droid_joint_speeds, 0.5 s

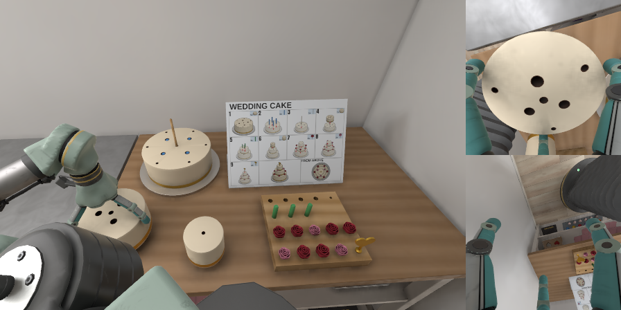R joints -18 130 29 110 -83 99 93, 385 -351 358, 0 0 -100, 0 100 0, 142, tips 0 -82 147, 71 41 147, -71 41 147. L joints 112 129 -108 130 -143 122 22, 130 534 96, 0 0 -100, 49 87 0, 142, tips 0 99 135, 85 -49 136, -86 -49 135. Torso joints 362. Base. Head 42 40. Camera 86 58 606, 57 51 -64, 67 -74 0

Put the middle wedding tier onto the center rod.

[0.00, 0.00, 0.00, 0.00, 0.00, 0.00, 0.00, 0.00, 0.000, 0.000, 0.000, 0.000, 0.000, 0.000, 0.000, 0.000, 0.000, 0.00, 0.00, 0.00, 0.00, 0.00, 0.00, 0.00, 0.29, 0.000, -0.061, 0.024, -0.076, 0.044, 0.026, 0.077, 0.043, 0.027, 0.000, 0.000, 0.000, 0.000, 0.00, 0.00]
